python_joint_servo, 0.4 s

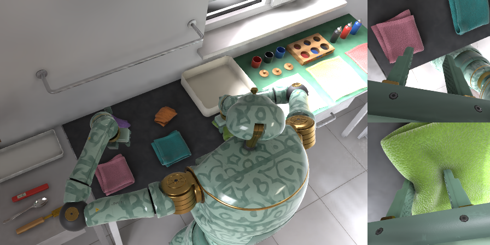R joints 64 47 -89 112 89 -100 100, 386 -222 20, 0 -11 -99, -1 -99 11, 44. L joints 72 78 -53 126 131 -105 49, 389 303 279, 15 -26 -95, -54 -83 14, 45. Torso joints 348. Base. Camera -288 493 1451, 46 -32 -83, -49 -87 6
right.servo_j([1.120, 0.816, -1.559, 1.951, 1.556, -1.749, 1.746])
right.gripper.move(0.044)
left.servo_j([1.265, 1.360, -0.930, 2.203, 2.286, -1.830, 0.849])
left.gripper.move(0.045)
torso.move(0.348)
base.move(0.000, 0.000, 0.000)

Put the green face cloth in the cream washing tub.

right.servo_j([1.109, 0.839, -1.551, 1.950, 1.545, -1.723, 1.713])
right.gripper.move(0.035)
left.servo_j([1.267, 1.357, -0.930, 2.202, 2.287, -1.833, 0.851])
